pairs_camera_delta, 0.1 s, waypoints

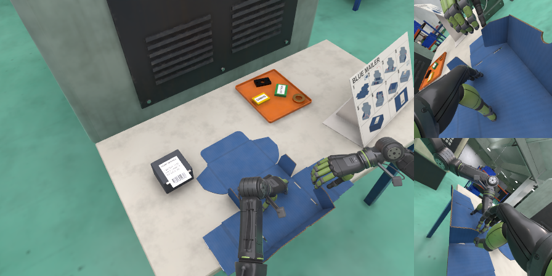R 386 155 992, -42 63 65, -89 -14 -44, 45, tips 15 17 124, 21 77 125, 4 77 125, -12 77 122, -27 79 109. L 237 220 1065, 7 61 79, -78 53 -34, 96, tips 14 12 123, 21 -102 125, 4 -108 124, -13 -107 122, -28 -105 102. Base. Camera 989, -6 -63 -77

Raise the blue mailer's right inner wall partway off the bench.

R: position x=+70 y=+0 z=+20 rotation rx=-1.4 ry=-4.0 rz=+9.1 thumb thumb_x=+0 thumb_y=+0 thumb_z=+0 ring ring_x=+0 ring_y=+1 ring_z=+0 little little_x=+0 little_y=+0 little_z=+0 | L: position x=-2 y=+10 z=+8 rotation rx=-1.5 ry=-0.3 rz=-0.1 thumb thumb_x=+1 thumb_y=-2 thumb_z=+1 index index_x=+0 index_y=-2 index_z=-1 middle middle_x=+0 middle_y=+2 middle_z=+1 ring ring_x=+0 ring_y=+0 ring_z=+0 little little_x=+0 little_y=+0 little_z=+0 | base forward=+0 left=+0 turn_left=+0.0
